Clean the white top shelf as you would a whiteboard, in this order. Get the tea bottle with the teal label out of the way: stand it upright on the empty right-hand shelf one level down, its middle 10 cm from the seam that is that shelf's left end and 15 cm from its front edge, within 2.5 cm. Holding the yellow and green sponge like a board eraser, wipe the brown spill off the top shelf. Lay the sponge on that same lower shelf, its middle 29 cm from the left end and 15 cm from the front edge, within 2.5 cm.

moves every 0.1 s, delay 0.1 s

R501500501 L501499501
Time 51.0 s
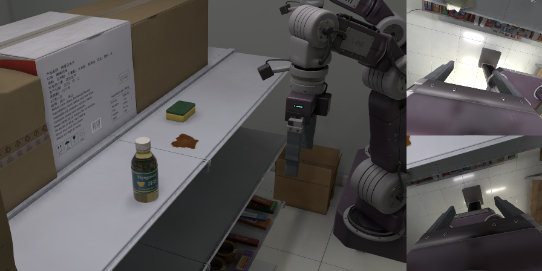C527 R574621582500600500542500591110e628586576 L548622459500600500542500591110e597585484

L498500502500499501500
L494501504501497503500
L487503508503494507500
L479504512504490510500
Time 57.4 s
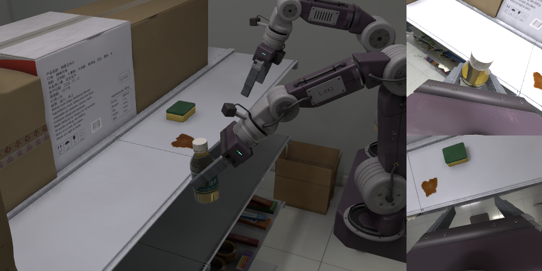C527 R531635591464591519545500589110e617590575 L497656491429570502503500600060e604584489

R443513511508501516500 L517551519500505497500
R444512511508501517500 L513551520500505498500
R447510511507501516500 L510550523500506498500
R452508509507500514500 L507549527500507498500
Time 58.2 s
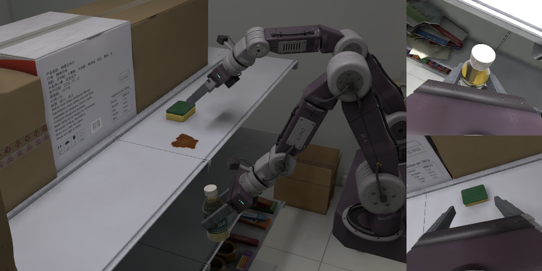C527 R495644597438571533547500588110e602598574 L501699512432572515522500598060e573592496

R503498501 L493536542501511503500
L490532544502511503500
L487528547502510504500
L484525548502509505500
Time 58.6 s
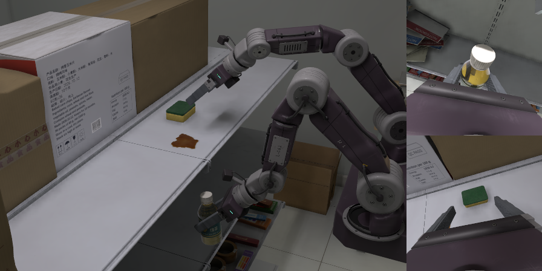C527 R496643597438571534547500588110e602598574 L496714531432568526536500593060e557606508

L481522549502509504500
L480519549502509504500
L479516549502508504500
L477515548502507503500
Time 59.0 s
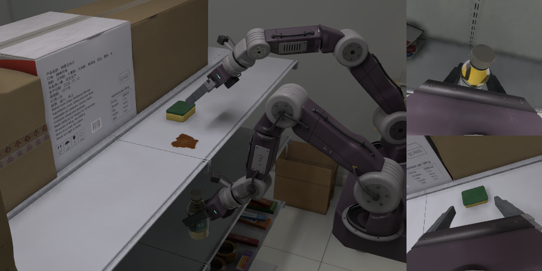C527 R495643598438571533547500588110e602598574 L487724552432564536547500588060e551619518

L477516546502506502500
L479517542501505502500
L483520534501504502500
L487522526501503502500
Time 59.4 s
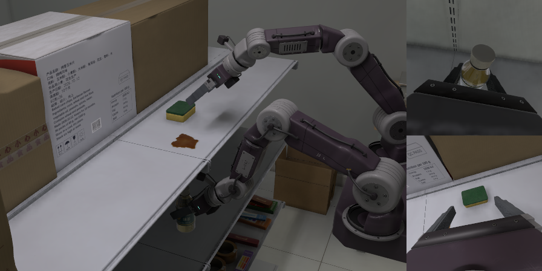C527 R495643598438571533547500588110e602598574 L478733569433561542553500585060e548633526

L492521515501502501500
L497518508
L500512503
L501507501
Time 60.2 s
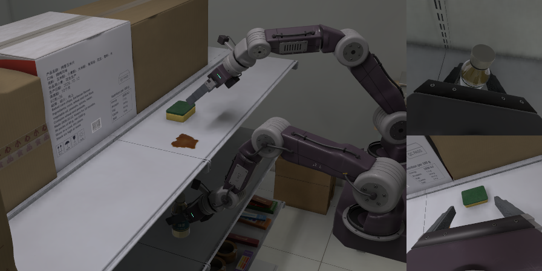C527 R496643598438571533547500588110e602598574 L475742574433560544555500584060e546644528

hold
R502499500
hold
R502498500
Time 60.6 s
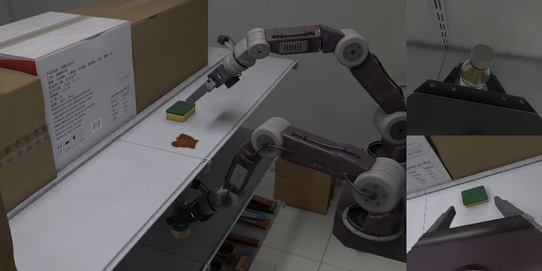C527 R496643598438571533547500588110e602598574 L475742574433560544555500584059e546644528

hold
R502499499
L501499499500500500540
R498500502500499500500 L501500500500500500540
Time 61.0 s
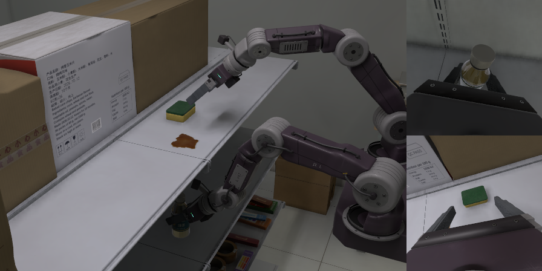C527 R496643598438571533547500588110e602598574 L475742574433560543555500584059e546644528

R493502505500498500500 L501500500500500500540
R486509510500498500500 L501499500500500500533
R478517514500497500500
R475523515500497500500
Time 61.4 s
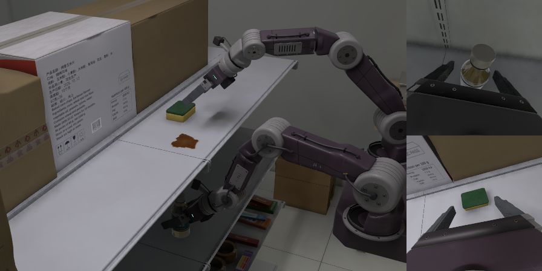C527 R490647602437571531544500590110e596603577 L475742574433560543555500584110e546645528

R477526514500498501500
R481524510 L504498498
R487520507 L509496495499500499500
R492514504 L517493489498500496500
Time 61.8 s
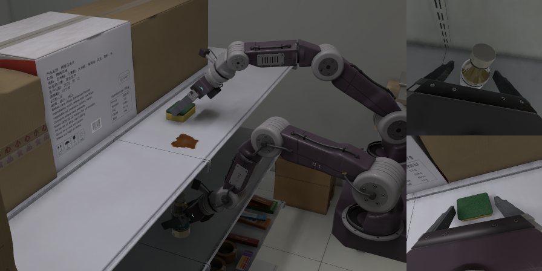C527 R481658607437571530543500590110e588612579 L477742573434561543555500584110e546643528

R496508502500500501470 L526490483496500494500
R499504501 L533486478495500493500
L538484475495500492500
L538482472495499491500
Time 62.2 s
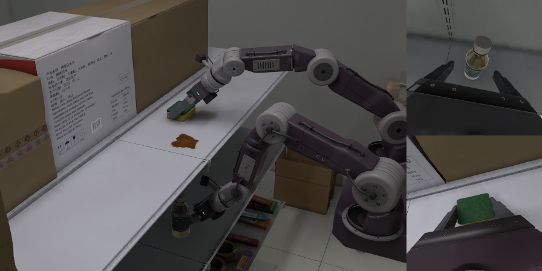C527 R479660607436571530543500590082e586614580 L490736564440570539555500584110e549629525

R501500500500500500497 L536480469495499492500
R501500500 L530481464496497494500
L523482459498494496500
R502497499 L518484458499493498500
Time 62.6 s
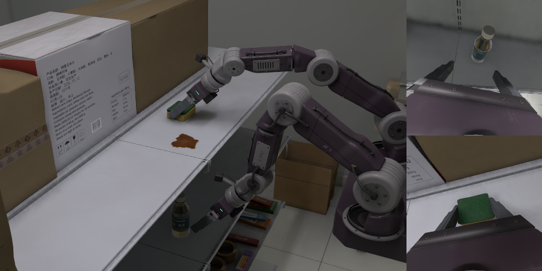C527 R479660607436571530543500590080e586614580 L502728549445577533551499586110e554615519

R502492499 L515486461499493499500
R501488500 L511490469499494499500
R501487500 L507493480499496499500
R502491501 L504496489
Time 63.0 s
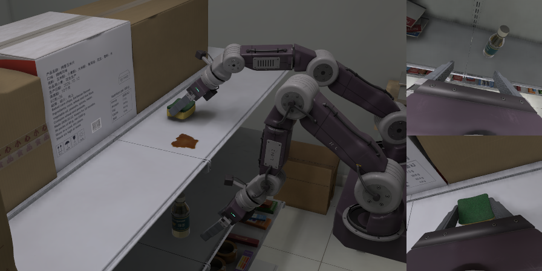C527 R479656607436571530543500590080e586615580 L507724536443578528543499590110e557608512

L502498496499499500500
hold
hold
hold
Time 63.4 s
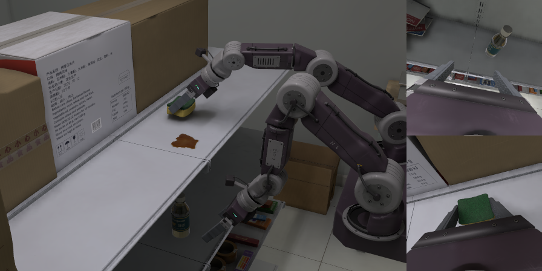C527 R479656607436571530543500590080e586615580 L507724535443578527543500590110e557608512

R502498499
hold
L502498499
hold
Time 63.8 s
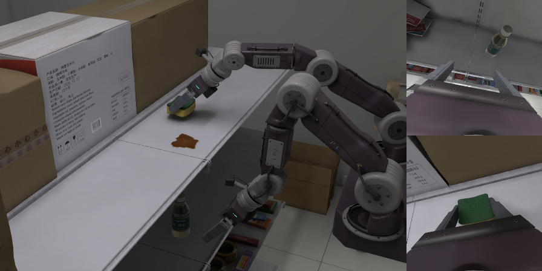C527 R479655607436571530543500590080e586615580 L507723535443578527543500590110e557608512

hold
R501500499500499500500
R501501494500497500500
R500502488500494500500
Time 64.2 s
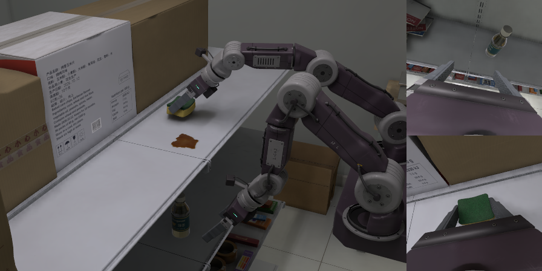C527 R479656606436571529541500591080e586615580 L507723535443578527543500590110e557608512

R498504477500488500500
R497507468500484500500
R497508464500482500500
R498507463500482501500
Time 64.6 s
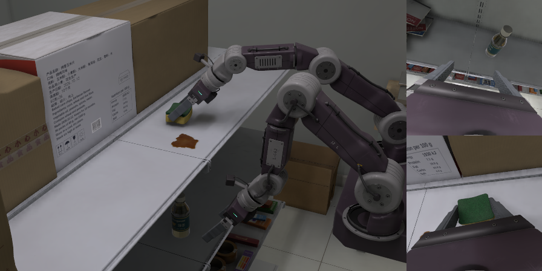C527 R477659594431571515521500598080e588612579 L507723535443578527543500590110e557608512

R499505464500485501500
R501504463500488500500
R504502459499490499500
R505501456499492499500
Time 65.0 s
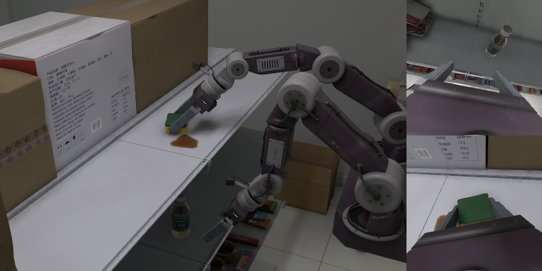C527 R477660578429571502502500600080e589610575 L507723535443578527543500590110e557608512

R506501455500492500500
R506500455500492500500
R506500456499492500500
R506500456499492500500
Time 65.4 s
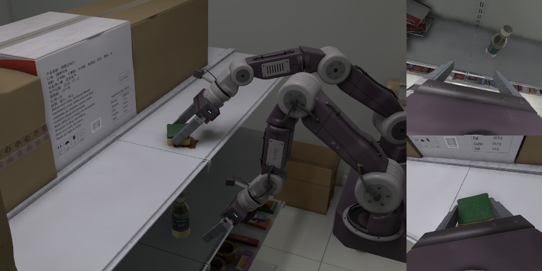C527 R478661559429571494491500600080e590609569 L507723535443578527543500590110e557608512

R508500459500492500500
R512500464500493500500
R522500478
R531500495
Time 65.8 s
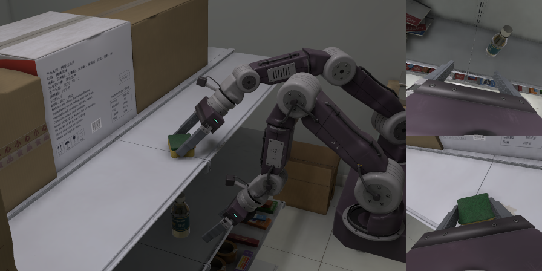C527 R483661544430570488482499598080e594606564 L507723535443578527543500590110e557608512

R526499516499501499500
R514500531499504499500
R503500541500507499500
R498500545500508499500
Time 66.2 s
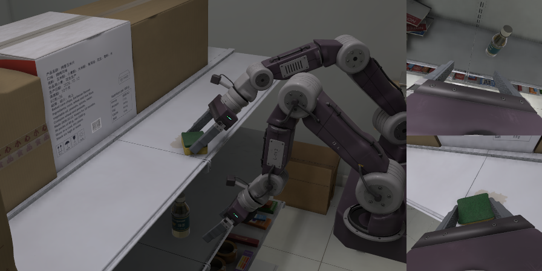C527 R490661555430570491488500599080e600600568 L507723535443578527543500590110e557608512

R496500546500508500500
R496500545501508500500
R498497543501509500500 L502499500
R499492541500508500500
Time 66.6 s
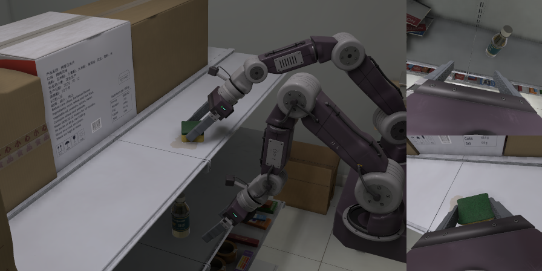C527 R488660574429571499500500600080e599600574 L507723535443578527543500590110e557608512

R501480535500507500500
R503469528501505500500
R504469519501504500500
R504478511
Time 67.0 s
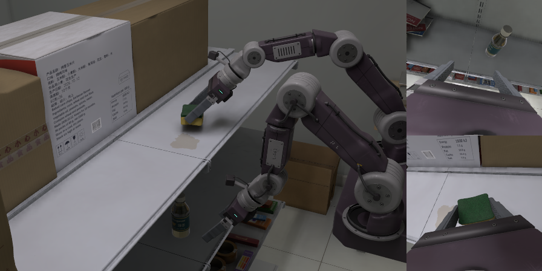C527 R489650586430571505507500600080e600599577 L507723535443578527543500590110e557608512

R503489505
R501496502500501501500
hold
hold
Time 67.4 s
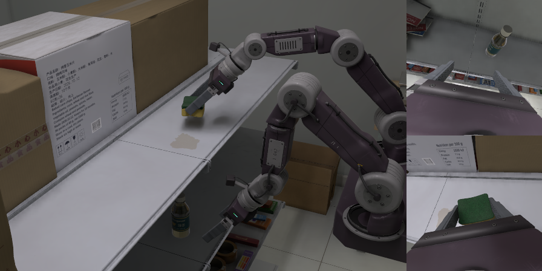C527 R489648588429571506509500600080e601599578 L507723535443578527543500590110e557608512

R509499497
R519499495
R534499492500499500500
R546500490500498500500
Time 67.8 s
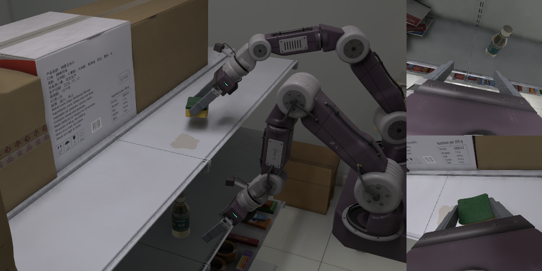C527 R496648586429570506508500600080e608594577 L507723535443578527543500590110e557608512

R552502489500498500500
R553504488500498500500
R553506488
R552509489500498499500
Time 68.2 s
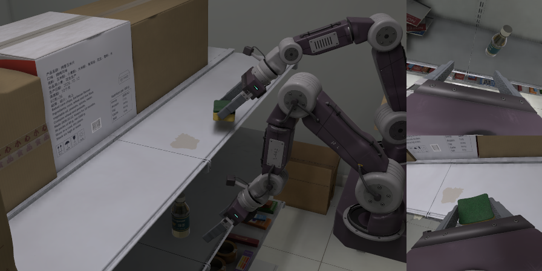C527 R518649580428569504506500600080e629586575 L507723535443578527543500590110e557608512

R551514491500498499500
R549520493
R541530496
R532540501500500500500
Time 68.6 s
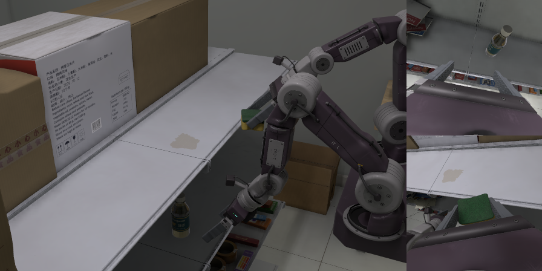C527 R538658578428569503504500600080e644584574 L507723535443578527543500590110e557608512

R517547506500501500500
R504549511500503499500
R493550515500504499500
R487549517500505500500
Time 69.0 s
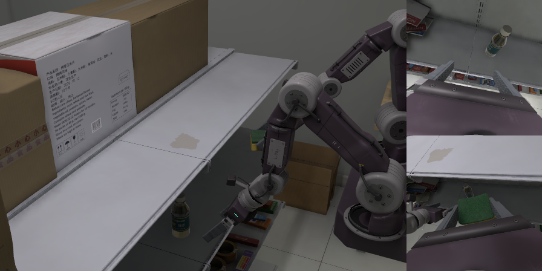C527 R541679582428569505507500600080e632585575 L507723535443578527543500590110e557608512

R483547519500505501500
R481544520500504501500
R479543520500504500500
R476541520500505501500
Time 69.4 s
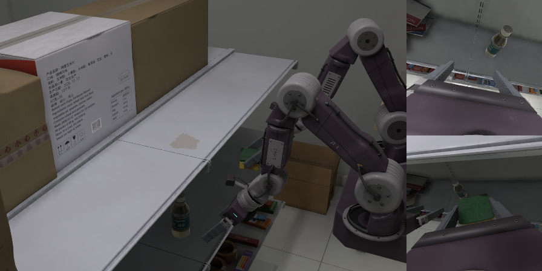C527 R532699590428569510513500599080e608594579 L507723535443578527543500590110e557608512

R474540521501505501500
R473540521501504500500
R472539521500505500500
R471538521500506500500
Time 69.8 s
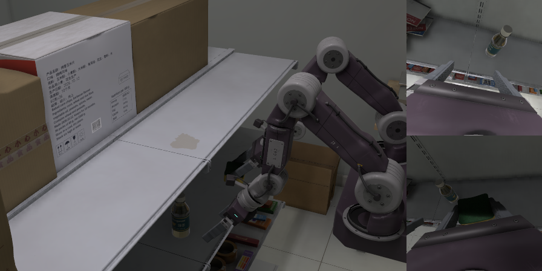C527 R520717599429569515520500598080e590610585 L507723535443578527543500590110e557608512

R470537522500508499500
R471537522500509499500
R472537522500510499500
R473537520500510499500
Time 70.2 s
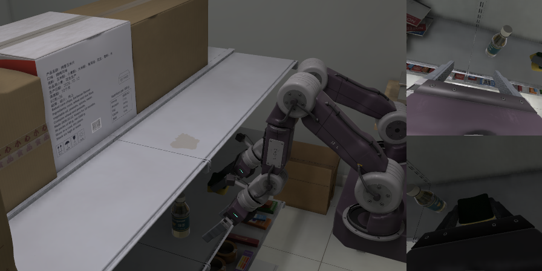C527 R507734609432570523532500595080e580628587 L507723535443578527543500590110e557608512

R477536516500509499500
R483533512500507500500
R489528507500505500500
R493522504
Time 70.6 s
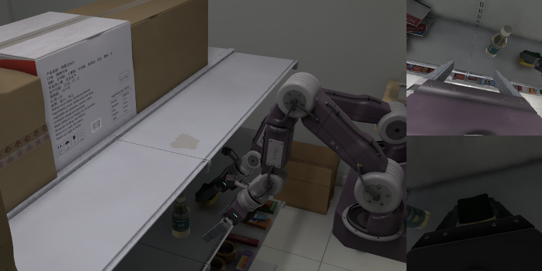C527 R500748614436571530542500591080e575645588 L507723535443578527543500590110e557608512

R496514502
R498508501
R499503500
hold
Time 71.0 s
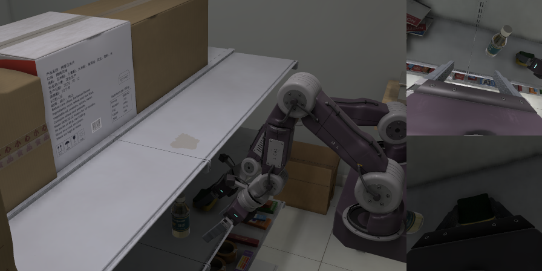C527 R498753615436571530543500590080e574650588 L507723535443578527543500590110e557608512

hold
R501500500500500500529
R501500500
hold
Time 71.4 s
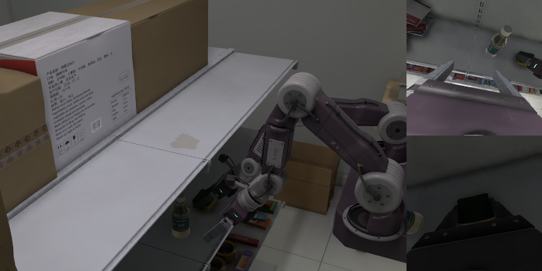C527 R498753615436571530543500590095e574650588 L507723535443578527543500590110e557608512

hold
R501498500
R505494498
R510488496
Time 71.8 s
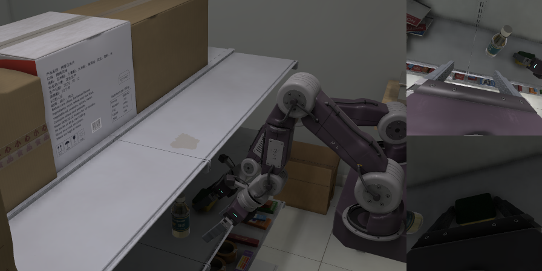C527 R499753615436571530543500590109e574649588 L507723535443578527543500590110e557608512

R519481491499500499500
R527474487
R535471483498500497500
R540471482498500496500
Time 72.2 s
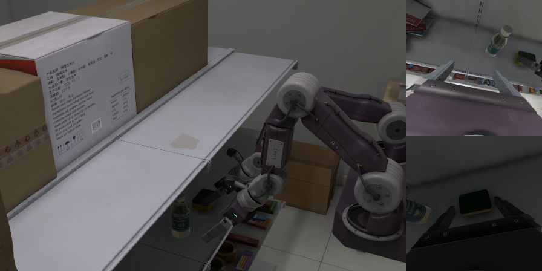C527 R509743609438573529542500591109e577635585 L507723535443578527543500590110e557608512

R540474482498501495500
R536478484498501495500
R527485488498500496500
R517491493499500497500
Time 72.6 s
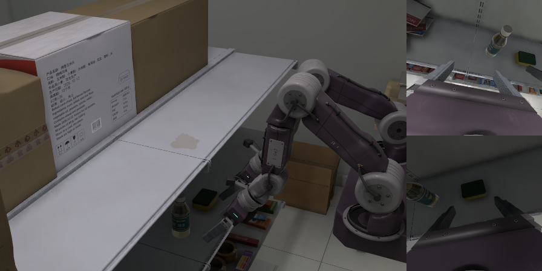C527 R524733603442577527543501590109e582620582 L507723535443578527543500590110e557608512

R508496497
hold
hold
hold
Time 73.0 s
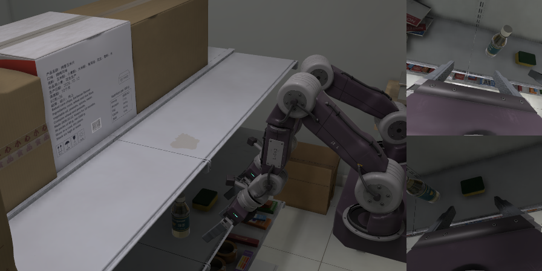C527 R525733602443578527543500590109e583619581 L507723535443578527543500590110e557608512

hold
hold
R502499500
hold
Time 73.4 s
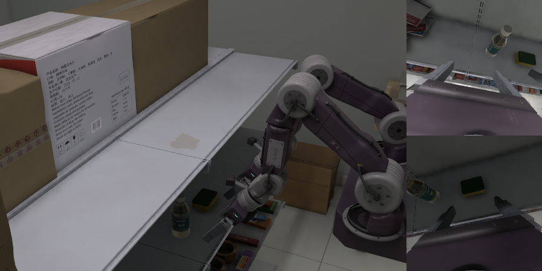C527 R526732602443578527543500590109e583619581 L507723535443578527543500590110e557608512

hold
hold
hold
hold
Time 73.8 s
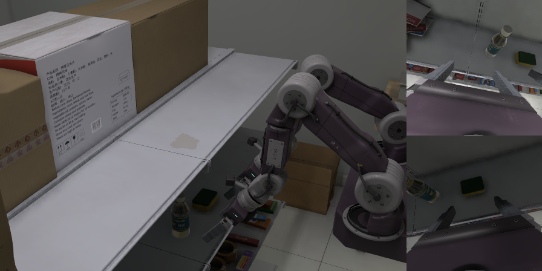C527 R526732602443578527543500590109e583619581 L507723535443578527543500590110e557608512

hold
hold
hold
hold
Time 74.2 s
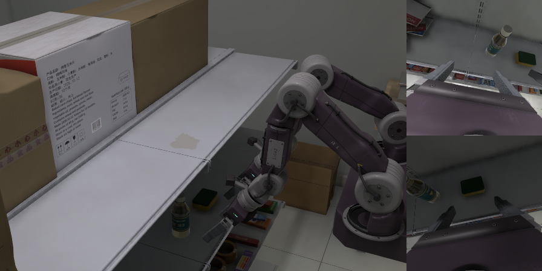C527 R526732602443578527543500590109e583619581 L507723535443578527543500590110e557608512

done
